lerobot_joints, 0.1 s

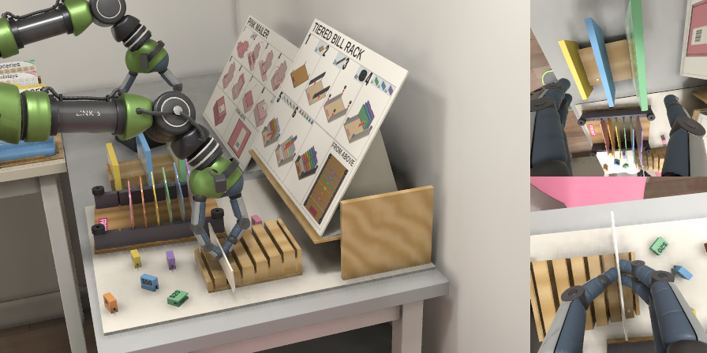R joints -8 12 66 -30 -48 -163, 576 -237 69, -8 -34 -94, -100 4 7, 0, tips 0 -7 144, 12 7 146, -12 7 146. L joints 6 3 96 16 -62 154, 551 246 165, 0 0 -100, 96 -28 0, 126, tips 0 75 145, 12 -74 146, -12 -74 147. Torso joints 805. Base. Camera 352 -1324 691, 25 88 -41, 95 -29 -5
{"right_j1.pos": -8.1, "right_j2.pos": 12.3, "right_j3.pos": 66.3, "right_j4.pos": -30.0, "right_j5.pos": -47.5, "right_j6.pos": -163.1, "right_grip.pos": 0, "right_thumb_x.pos": 0.0, "right_thumb_y.pos": -7.1, "right_thumb_z.pos": 144.2, "right_index_x.pos": 11.5, "right_index_y.pos": 7.1, "right_index_z.pos": 146.0, "right_middle_x.pos": -11.5, "right_middle_y.pos": 6.8, "right_middle_z.pos": 146.1, "left_j1.pos": 6.2, "left_j2.pos": 3.2, "left_j3.pos": 95.7, "left_j4.pos": 16.1, "left_j5.pos": -61.8, "left_j6.pos": 154.5, "left_grip.pos": 100, "left_thumb_x.pos": 0.0, "left_thumb_y.pos": 74.8, "left_thumb_z.pos": 145.2, "left_index_x.pos": 11.5, "left_index_y.pos": -73.5, "left_index_z.pos": 146.3, "left_middle_x.pos": -11.5, "left_middle_y.pos": -74.3, "left_middle_z.pos": 146.7, "t1.pos": 804.7, "forward.pos": 0.0, "left.pos": 0.0, "turn_left.pos": 0.0}

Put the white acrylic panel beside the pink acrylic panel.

{"right_j1.pos": -10.1, "right_j2.pos": 10.1, "right_j3.pos": 76.8, "right_j4.pos": -27.9, "right_j5.pos": -56.4, "right_j6.pos": -165.7, "right_grip.pos": 0, "right_thumb_x.pos": 0.0, "right_thumb_y.pos": 11.3, "right_thumb_z.pos": 133.7, "right_index_x.pos": 11.5, "right_index_y.pos": -8.8, "right_index_z.pos": 138.3, "right_middle_x.pos": -11.5, "right_middle_y.pos": -8.7, "right_middle_z.pos": 138.2, "left_j1.pos": 6.3, "left_j2.pos": 3.1, "left_j3.pos": 95.7, "left_j4.pos": 16.1, "left_j5.pos": -61.8, "left_j6.pos": 154.5, "left_grip.pos": 100, "left_thumb_x.pos": 0.0, "left_thumb_y.pos": 74.7, "left_thumb_z.pos": 145.3, "left_index_x.pos": 11.5, "left_index_y.pos": -73.6, "left_index_z.pos": 146.3, "left_middle_x.pos": -11.5, "left_middle_y.pos": -74.4, "left_middle_z.pos": 146.6, "t1.pos": 804.7, "forward.pos": 0.1, "left.pos": -0.1, "turn_left.pos": 0.0}
